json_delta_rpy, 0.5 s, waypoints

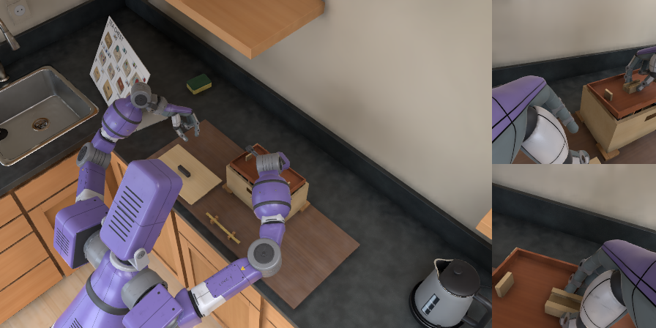R 667 7 169, -8 36 -93, 100 -2 -10, 21, tips 14 29 124, 23 64 125, 6 65 125, -10 42 56. L 542 267 234, -10 -58 -81, -99 17 0, 14, tips 15 -26 124, 15 -67 126, 6 -43 74, -10 -40 66. Base. Camera -142 -720 1596, 43 44 -79, 72 -69 1

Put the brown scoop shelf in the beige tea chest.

{"right": {"position": {"x": 0.6, "y": -3.4, "z": -8.0}, "rotation": {"roll": 0.7, "pitch": -4.2, "yaw": 0.1}, "grip": 0.06, "thumb": {"thumb_x": 2.7, "thumb_y": 18.9, "thumb_z": -5.9}, "index": {"index_x": -1.6, "index_y": -9.7, "index_z": -2.9}, "middle": {"middle_x": -0.3, "middle_y": -8.0, "middle_z": -2.9}, "ring": {"ring_x": 0.0, "ring_y": 0.0, "ring_z": -0.1}}, "left": {"position": {"x": 0.5, "y": 0.4, "z": -0.4}, "thumb": {"thumb_x": 0.2, "thumb_y": -0.8, "thumb_z": 0.3}, "index": {"index_x": -0.9, "index_y": 0.9, "index_z": -0.1}, "middle": {"middle_x": -0.1, "middle_y": 0.1, "middle_z": -0.6}, "ring": {"ring_x": 0.0, "ring_y": -0.3, "ring_z": -0.6}}, "base": {"forward": 0.0, "left": 0.1, "turn_left": 0.0}}
